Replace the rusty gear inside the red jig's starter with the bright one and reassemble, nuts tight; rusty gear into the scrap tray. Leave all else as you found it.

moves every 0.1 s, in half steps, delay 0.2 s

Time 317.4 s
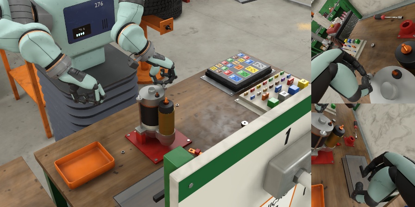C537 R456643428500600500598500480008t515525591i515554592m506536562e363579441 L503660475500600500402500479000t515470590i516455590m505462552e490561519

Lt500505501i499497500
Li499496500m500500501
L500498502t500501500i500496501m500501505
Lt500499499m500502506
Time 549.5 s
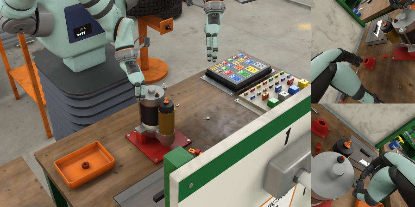C537 R484660459500600500515500401001t515528591i515546592m506538553e437558475 L539643495500600500502500600080t513510603i518411604m503410605e551584590

R497500504500560500500t500502499i500498499
R497500504500522498500t500499500i500501500
Rt500498500
Rt500497500i500502500
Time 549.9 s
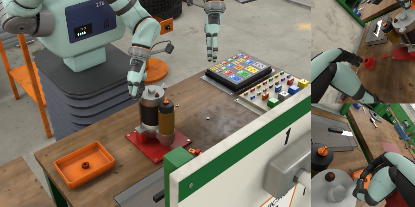C537 R484660459500600500460500409001t515529590i515547592m506538553e444561481 L539643495500600500502500600080t513510603i518411604m503410605e551584590

R500498502t500496500i500503500
Rt500496500i499504500
Rt500499500
R498496500500492500500i499504500m500499503
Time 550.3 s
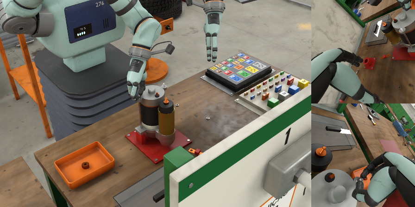C537 R484660459500600500459500409006t515525590i515549592m506538553e444561482 L539643496500600500502500600080t513510603i518411604m503410605e551584590

R496496499500456500500m500500505
R498498502500418500500m500500505e464482465
R498498502500400500500m500500505
R496496499500396500500i500500499m500500505
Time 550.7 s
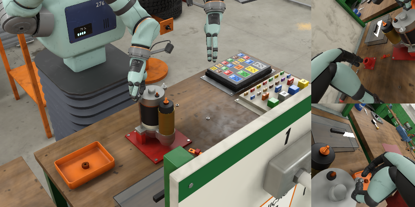C537 R484660459500600500481500402008t515525590i515554592m506537556e440558478 L540643495500600500502500600080t513510603i518411604m503410605e551584590

R496498501502394500500m500499504e426512396
R498498502502394498500i500499500e412534375
R498498498500396498500
R498498498498396498500
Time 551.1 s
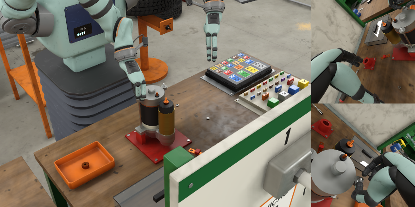C537 R484660460499600500556501417008t515525590i515554591m506537561e424560458 L539643496500600500502500600080t513510603i518411604m503410605e551584590

R498496500500396498500
R498496500500396500500
R502496498500396498500
R504496499500396498500e550472546
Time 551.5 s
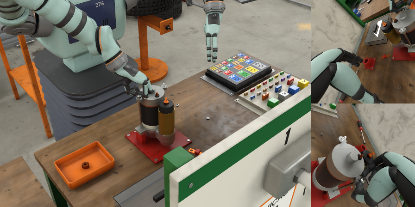C537 R484660459499600500598501482007t515525590i515553592m506536562e411564447 L539643495500600500502500600080t513510603i518411604m503410605e551584590

R502494500500396498500
R498498502502394502500e533530488
R496500501502394502500e518558459
R494500497500404502500t500502500i501497500e513568452
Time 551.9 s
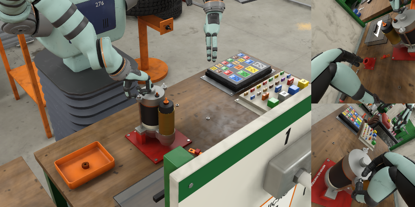C537 R485660460501600500582499558007t515525590i515553592m506536562e420563452 L539643496500600500502500600080t513510603i518411604m503410605e551584590

R494498497500440500500t500504500i501495500
R496496501500476500500i501495500e505524485
Ri500495500
Rt500502500i500500499
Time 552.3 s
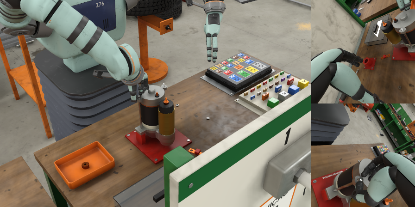C537 R485660459500600500537500593004t515527590i515550592m506536562e421573445 L539643495500600500502500600080t513510603i518411604m503410605e551584590

R498498502t500502500
Rt500499499i500498499
Rt500501499i501495499m500500499
Rt500504498i501493498m500500497
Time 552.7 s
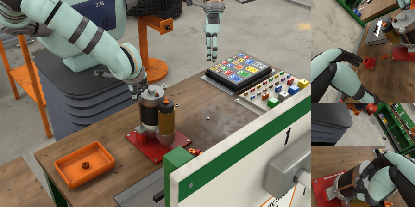C537 R485660459500600500536500593001t515529591i516549591m506536562e421573445 L539643496500600500502500600080t513510603i518411604m503410605e551584590

R498498502t500505498i501493497
R496500501i501493497m500500497
Rt500506497m500500497
Rt501506497
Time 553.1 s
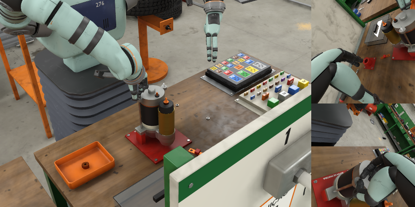C537 R485660460500600500536500593001t515528590i515547592m506536559e421573445 L539643496500600500502500600080t513510603i518411604m503410605e551584590

Rm500500497
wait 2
Rm500500498
R496500499500520500500t501508497i501492496e485504491
R496500499500562500500m500501498
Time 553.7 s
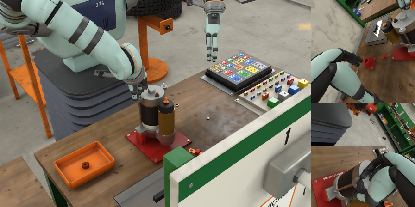C537 R485660460500600500536500593001t515528590i516546592m506536555e421573445 L539643495500600500502500600080t513510603i518411604m503410605e551584590

R496500499500594500500
R496500499500604500500t501508496
R496500499500606500500m500501499
R496500499500608498500
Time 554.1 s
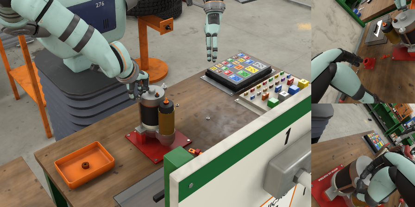C537 R485660460500600500576500564001t514528590i515547592m506537553e414567446 L539642495500600500502500600080t513510603i518411604m503410605e551584590

R496500499500608498500
R496500499502606500500
R496500499500606500500
R496498499500606500500e554488549
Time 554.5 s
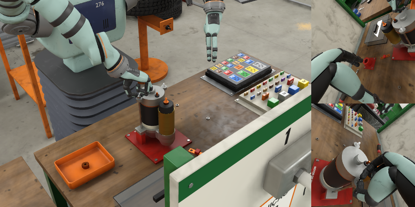C537 R485660459500600500600500490002t514528590i515546592m506538552e418558456 L539643495500600500502500600080t513510603i518411604m503410605e551584590

R496500501500606500500e548508525
R494500501500608500500e555512531
R494500501500606502500
R493500503500606502500
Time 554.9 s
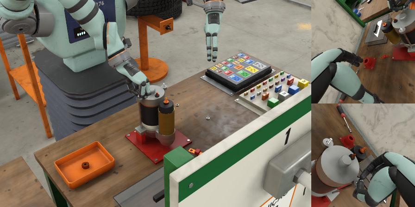C537 R485660459501600500562500422002t514528590i515546592m506538552e428557465 L539643495500600500502500600080t513510603i518411604m503410605e551584590

R493500503500606500500
R495500503500608500500e556526549
R495500505500586500500t501505498i501496497
R497500506500544500500t500501500i500499500
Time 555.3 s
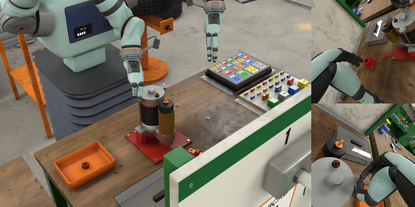C537 R484660459500600500488500401002t515528590i515546592m506538552e441559479 L540643496500600500502500600080t513510603i518411604m503410605e551584590

R497500504t500499500i500501500
Rt500497500i500501500
Rt500496500i500502500
Rt500496500i500503500
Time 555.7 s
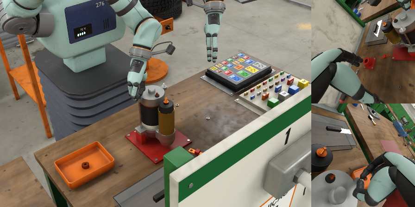C537 R484660459500600500459500409002t515528590i515547592m506538552e444561481 L539643495500600500502500600080t513510603i518411604m503410605e551584590

Rt500498500i499503500
Rt500501500
R496496499500480500500i499503500m500499502
R496496499498440500500m500499506
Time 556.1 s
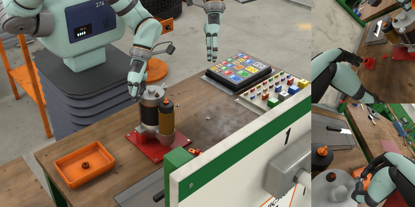C537 R484661459500600500459500409007t515524590i515551592m506538552e444561481 L539643496500600500502500600080t513510603i518411604m503410605e551584590

R498498502500408498500m500499507
R497498504500396498500m500499506e448484441
R496498501500394500500m500500505e435498412
R498498500502396500500e420522383
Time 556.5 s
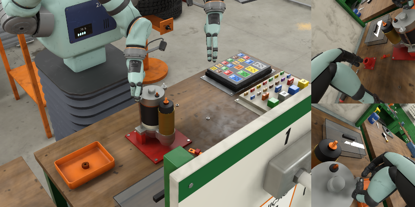C537 R484661459500600500508500400006t515526590i515553592m506537558e436557474 L539643496500600500502500600080t513510603i518411604m503410605e551584590

R498498498502396498500i500499499
R498496498500396498500
R498496500500394498500
R498498500500394498500e448514464
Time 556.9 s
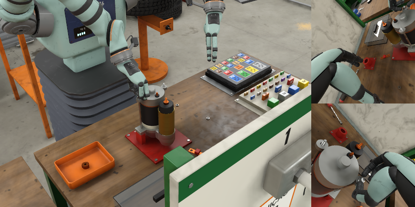C537 R484661459499600500577501436006t515526590i515553592m506537562e418562452 L539643495500600500502500600080t513510603i518411604m503410605e551584590

R498498498500396498500
R500496500500396498500
R502496500500396500500e545488531
R500496500500396500500e540514506
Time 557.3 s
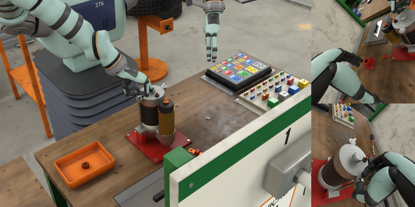C537 R484661459500600500599500510006t515526590i515553591m506537562e414562450 L539642495500600500502500600080t513510603i518411604m503410605e551584590

R498498500500396500500e525542474
R496498499502396500500e517564454
R494498499500414502500t500499500i501495500e514564458
R494498499500456502500
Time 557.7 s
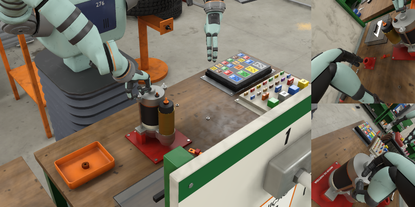C537 R485660460501600500563499578006t515526590i515552591m506537562e420569447 L540643496500600500502500600080t513510603i518411604m503410605e551584590

R497498504500486500500
Ri500499500
Rt500503500i500498499
Rt500505499i500496498m500500498
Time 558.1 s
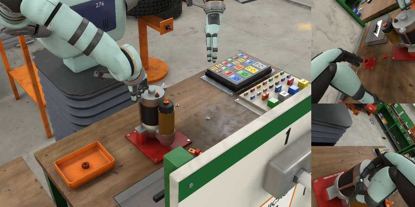C537 R485660460500600500536500593005t515525590i516548592m506537562e421573444 L539643495500600500502500600080t513510603i518411604m503410605e551584590

Rt500501500i500499500m499500500
Rt500502501i500496501
Rt500501500i500499500
Rt501504498i501496498m500500499
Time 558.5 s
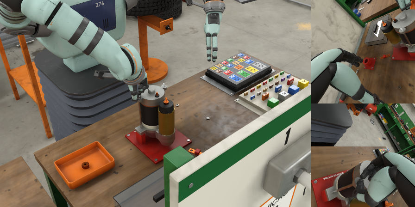C537 R485660460500600500536500593002t515528590i516547591m505537561e421573444 L539643495500600500502500600080t513510603i518411604m503410605e551584590

Rt501506497i501495496m500500497
R496500499500528500500t501505497i501496497e481500490
R496498499500570500500t500507497i501494497m500500497
R496498499500596500500m500500497
R496498499500606500500t500508497i501493497
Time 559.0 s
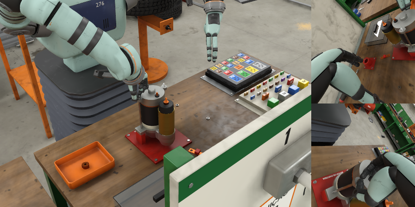C537 R485661460500600500550500586001t515528590i516547591m505537559e417571444 L539643495500600500502500600080t513510603i518411604m503410605e551584590

R498498500500608500500
R498498500500606500500t502508497i502492496m500500498
R496498499500606500500
R496500499500608500500
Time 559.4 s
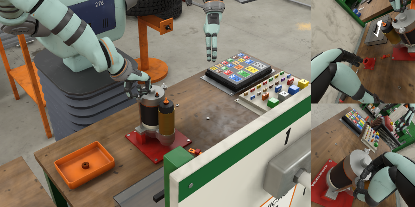C537 R485660459500600500597500526001t514528590i515547592m505537556e414561451 L539642495500600500502500600080t513510603i518411604m503410605e551584590

R496498499500608500500m500500498e552478559
R496498499498606500500e549494542
R496500501498606500500e550510526
R494500501500606500500m500501499e558510539
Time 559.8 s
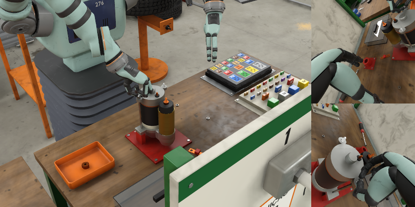C537 R485660459500600501586500449000t515528590i518546592m505537554e423557462 L539643496500600500502500600080t513510603i518411604m503410605e551584590

R494500501500606502500
R496500501500606502500
R495500503500606500500e561516563
R495500503500606498500
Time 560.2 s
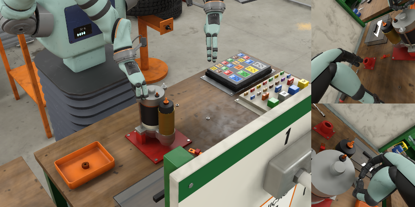C537 R484660459500600500523500403001t515528591i518546592m505538553e436557474 L539643495500600500502500600080t513510603i518411604m503410605e551584590

R495500503500578500500t501504498i499496498
R497500504500536500500t500499500i500499500
Ri500501500
Rt500497500i500502500
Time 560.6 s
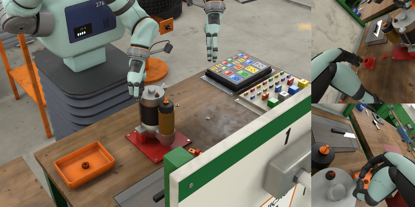C537 R484660459500600500460500408001t515528590i518546592m505538553e444561481 L539643495500600500502500600080t513510603i518411604m503410605e551584590

Rt500497500i501503500
Rt500496500i501504500
Rt500499500
Ri500503500m500500501
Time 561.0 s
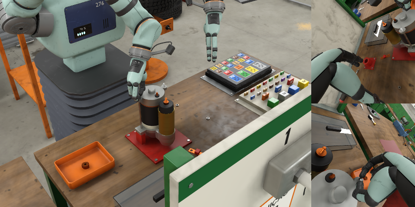C537 R484661459500600500459500409005t515526590i518548592m505538553e444561481 L539643495500600500502500600080t513510603i518411604m503410605e551584590

R496498499500472500500t500501500i498503500m500499504
R496496499500430500500t500501500i497502500m500500505
R498496502500404500500m500500505e457480459
R498496502500396500500m500500505
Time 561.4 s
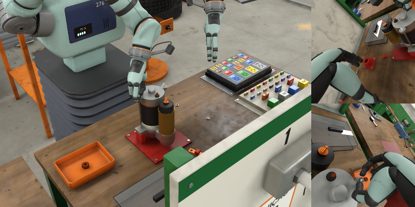C537 R484661459500600500474500403007t515525590i518552592m505537555e441559479 L540643495500600500502500600080t513510603i518411604m503410605e551584590

R496498501500396500500i499500500m500499504e432504406
R498498502500396498500i499500500m500499503e417526378
R500498498500394498500
R499498496500396498500m500500501
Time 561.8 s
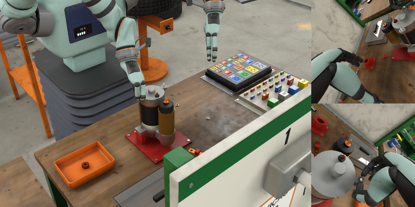C537 R484661460499600500549500413006t515526590i516553592m505537561e427559461 L539643496500600500502500600080t513510603i518411604m503410605e551584590

R496498497500396498500e426528437
R498496500500394500500
R500496500500394500500
R502496500502396498500
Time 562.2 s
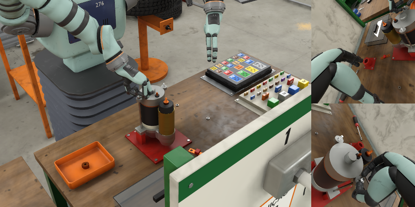C537 R484661459499600500597501474006t515526590i515553592m505536562e412564448 L539642495500600500502500600080t513510603i518411604m503410605e551584590

R502496500502396498500e545492529
R500496500500396500500e533522496
R496498499500396502500e520548467
R496498499500396500500e517568452
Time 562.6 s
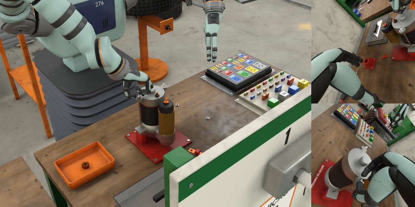C537 R485660460501600500586500551006t515526590i515553592m505536562e418563451 L539643496500600500502500600080t513510603i518411604m503410605e551584590

R494500497500422500500t500504500i500495500e514562460
R496498499500464502500
R497496504500490502500t500504500e503514493
Rt500503500i500497500
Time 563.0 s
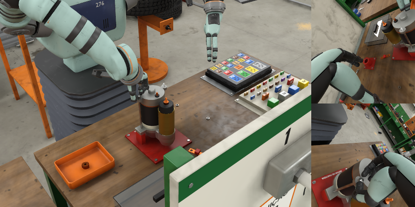C537 R485661459500600500538500593004t515528590i515551592m505536562e421573444 L539643495500600500502500600080t513510603i518411604m503410605e551584590

Rt500498500i500499500
Rt501501498i501497498
R498500502t501502498i501497498m500500498
Rt501504498i501496498m500500497
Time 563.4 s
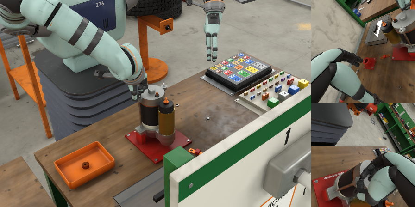C537 R485660459500600500536500593001t514529591i515548592m505536562e420574444 L539642495500600500502500600080t513510603i518411604m503410605e551584590

hold
R498498502500520498500t500505498i500495498m500500497
R498498502500562498500t500506498m500500497
R498498500500594500500i501494497
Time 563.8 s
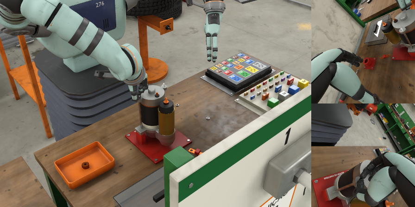C537 R485661460500600500538500592001t515529590i516547591m505536559e419573444 L539643495500600500502500600080t513510603i518411604m503410605e551584590

R498498500500604500500t500507497m500500497
R498498500500606500500t501508497i502493496
R498498500500606500500
R498498500500606500500i501492496m500501498
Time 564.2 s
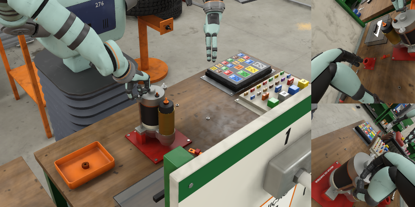C537 R485661459500600500588500548001t514529590i516547592m505537556e414564448 L539642495500600500502500600080t513510603i518411604m503410605e551584590

R498500500500606500500
R498500500500606500500e551476554
R498500500498606500500e551492542
R496500499498606500500e548510523
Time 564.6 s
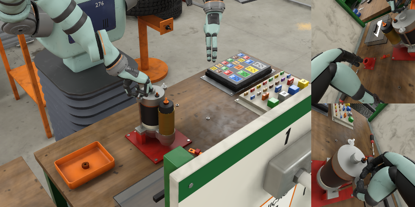C537 R485660459500600501595500470001t514529590i516547592m505537554e420557459 L539642496500600500502500600080t513510603i518411604m503410605e551584590

R496500499500606500500e551518520
R494500501502606500500
R494500501500606500500e570504570
R495500503500606500500
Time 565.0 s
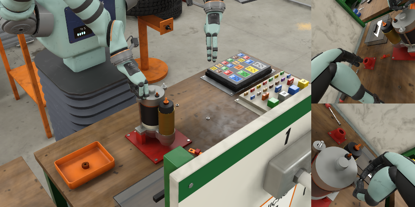C537 R485660459500600500545500411001t515528591i516547592m505537554e431558467 L539643495500600500502500600080t513510603i518411604m503410605e551584590

R495500503500604500500
R497500504500584500500t500505498i501496498
R497500504500544500500t500501500i500499500
Rt500499500i500501500
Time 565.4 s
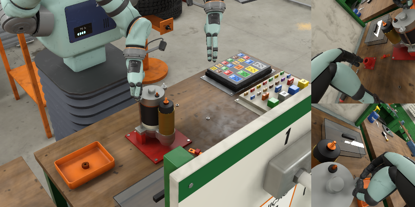C537 R484660459500600500470500405001t515529591i515547592m505537554e443561479 L540643496500600500502500600080t513510603i518411604m503410605e551584590

R498500502t500497500
Rt500496500i500502500
Rt500496500i500503500
Rt500498500i499504500
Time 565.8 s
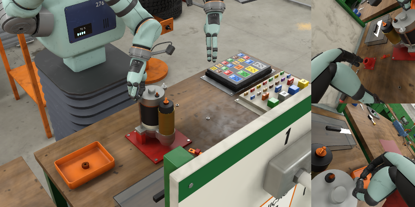C537 R484661459500600500459500409003t515527591i515548592m505537554e444562479 L539643495500600500502500600080t513510603i518411604m503410605e551584590

Rt500501500
R498498500500480500500t500501500m500499504
R498496502500440500500i500501500m500500505
R498494502500408500500m500500505e455482457
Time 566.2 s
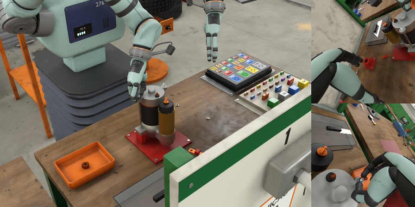C537 R484661459500600500461500408007t515525591i515552592m505537554e443561479 L539643495500600500502500600080t513510603i518411604m503410605e551584590

R496496501500396498500m500500505
R496498499500396498500m500499503
R498498500500396500500m500499503
R500498500500396500500m500500502
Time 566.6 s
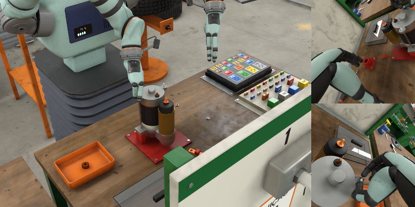C537 R484661459500600500528500404006t515526590i515552592m505537560e432558467 L539642496500600500502500600080t513510603i518411604m503410605e551584590

R498498500500396498500
R498498500500394498500
R496498499500394500500
R498498498502396500500
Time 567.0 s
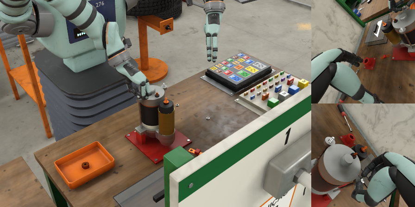C537 R484661459499600500588500452006t515526590i515552592m505536562e414564449 L539643495500600500502500600080t513510603i518411604m503410605e551584590

R502496498502396498500
R502494500500396498500e549486534
R502496502500396498500e538516503
R498500502502396500500e526544472
